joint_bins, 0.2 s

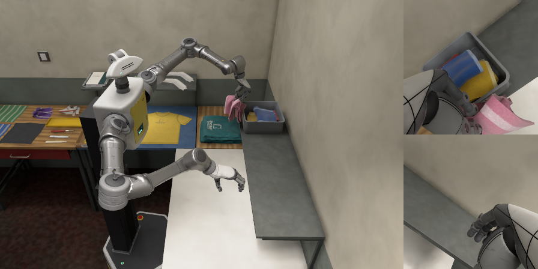R joints 59 86 -67 131 39 -51 71, 619 -308 483, 20 3 -98, 97 16 20, 69, tips 12 8 134, 25 94 135, 7 94 135, -11 94 131. L joints 82 84 -77 109 91 -76 53, 605 399 508, -39 -6 -92, -91 -14 40, 0, tips 16 -37 135, 26 -53 135, 3 -51 135, -11 -49 130. Torso joints 943. Base. Camera 650 -1256 1485, -13 79 -61, 99 16 0

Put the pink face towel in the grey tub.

128 128 128 129 128 128 128 171 128 128 128 128 128 128 128 128 128 128 128 128 124 123 127 122 131 127 125 0 128 128 128 128 128 128 128 128 128 128 128 128 128 128 128 128
